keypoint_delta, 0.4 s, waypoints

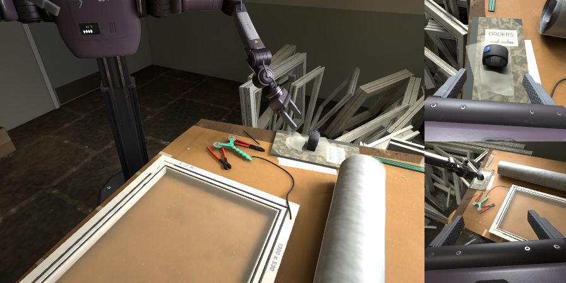R -364 95 718, 82 57 -2, -2 -1 -100, 110. L 330 524 890, 65 70 -28, -40 0 -92, 97. Camera 649, 0 58 81, 100 0 0

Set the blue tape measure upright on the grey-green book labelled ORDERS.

done
